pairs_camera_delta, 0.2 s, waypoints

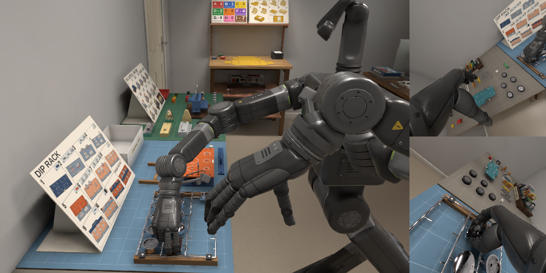R -88 308 911, 0 91 41, -4 41 -91, 32, tips 16 23 124, 23 71 125, 6 69 125, -10 40 61, -21 40 54. L 72 125 490, 0 91 42, 100 2 -3, 96, tips 15 12 123, 21 -106 124, 4 -106 125, -13 -107 122, -28 -104 102. Base. Camera 687, 0 -91 -42

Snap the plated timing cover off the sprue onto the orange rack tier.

R: position x=+1 y=-1 z=+0 rotation rx=+0.2 ry=-0.1 rz=+0.0 grip=-15 thumb thumb_x=+2 thumb_y=+29 thumb_z=-9 index index_x=-2 index_y=-15 index_z=-4 middle middle_x=+0 middle_y=-13 middle_z=-5 ring ring_x=+0 ring_y=+1 ring_z=-3 little little_x=+0 little_y=+0 little_z=-2 | L: position x=+0 y=+0 z=+0 | base forward=+0 left=+0 turn_left=+0.0
